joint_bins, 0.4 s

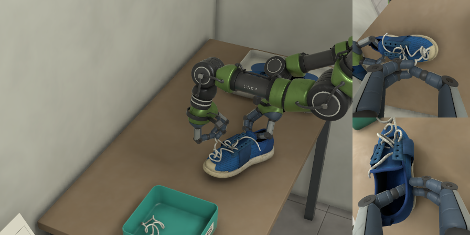R joints -11 8 57 56 -81 12, 485 15 55, 37 55 -75, 83 -56 -1, 1, tips 0 -11 128, 12 5 129, -12 8 131. L joints -4 16 73 -14 -83 -117, 544 160 140, -23 -35 -91, 48 77 -42, 0, tips 0 4 128, 12 -3 130, -12 -3 131. Torso joints 822. Base. Camera 23 1438 1213, 37 -72 -59, -89 -45 -1

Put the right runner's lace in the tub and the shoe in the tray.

128 128 128 128 128 128 0 128 128 128 128 128 128 128 128 128 130 132 133 126 115 118 0 128 128 128 128 128 128 128 128 128 128 128 128 128
